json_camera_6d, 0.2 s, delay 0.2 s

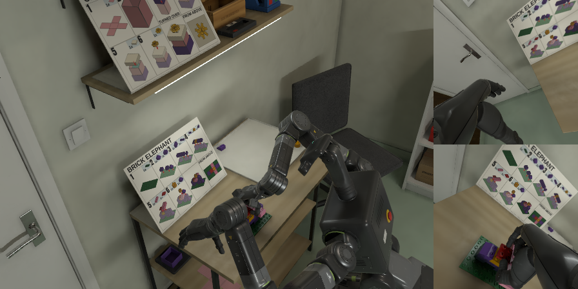R 118 255 1528, 7 79 61, -79 -33 52, 16, tips 17 25 107, 17 67 108, 6 44 65, -10 43 57, -22 41 52. L -39 307 1231, 7 79 60, 91 20 -37, 96, tips 15 12 123, 21 -106 124, 4 -106 125, -13 -107 122, -28 -104 102. Base. Camera 2001, -7 -79 -61
{"right": {"position": [0.118, 0.255, 1.528], "rotation": [-0.613, 0.512, -0.601, -0.787, -0.332, 0.520], "gripper": 0.016, "thumb": [0.017, 0.025, 0.107], "index": [0.017, 0.067, 0.108], "middle": [0.006, 0.044, 0.065], "ring": [-0.010, 0.043, 0.057], "little": [-0.022, 0.041, 0.052]}, "left": {"position": [-0.039, 0.307, 1.231], "rotation": [0.410, -0.575, 0.708, 0.909, 0.200, -0.365], "gripper": 0.096, "thumb": [0.015, 0.012, 0.123], "index": [0.021, -0.106, 0.124], "middle": [0.004, -0.106, 0.125], "ring": [-0.013, -0.107, 0.122], "little": [-0.028, -0.104, 0.102]}, "base": [0.000, 0.000, 0.000]}

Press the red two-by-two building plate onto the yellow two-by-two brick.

{"right": {"position": [0.121, 0.265, 1.540], "rotation": [-0.605, 0.515, -0.607, -0.794, -0.325, 0.514], "gripper": 0.001, "thumb": [0.017, 0.027, 0.105], "index": [0.018, 0.063, 0.107], "middle": [0.006, 0.044, 0.065], "ring": [-0.010, 0.043, 0.057], "little": [-0.021, 0.041, 0.052]}, "left": {"position": [-0.039, 0.307, 1.231], "rotation": [0.410, -0.575, 0.708, 0.909, 0.200, -0.365], "gripper": 0.096, "thumb": [0.015, 0.012, 0.123], "index": [0.021, -0.106, 0.124], "middle": [0.004, -0.106, 0.125], "ring": [-0.013, -0.107, 0.122], "little": [-0.028, -0.104, 0.102]}, "base": [0.000, 0.000, 0.000]}
